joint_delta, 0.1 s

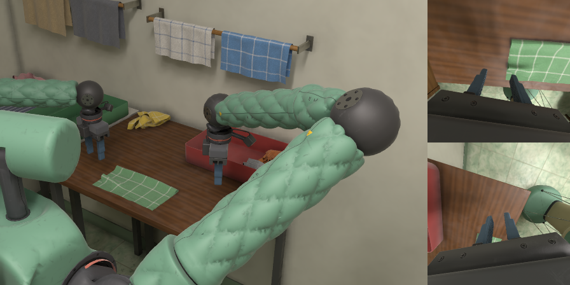R joints 137 33 -126 120 -58 68 -52, 621 -81 152, 0 0 -100, -86 -50 0, 25. L joints 129 71 -123 125 102 -87 43, 595 386 86, 0 1 -100, -13 -99 -1, 50. Torso joints 456. Camera -357 -710 903, 73 48 -48, 56 -83 2

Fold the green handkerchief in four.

R501500501500501500500500 L488466485506491540570500
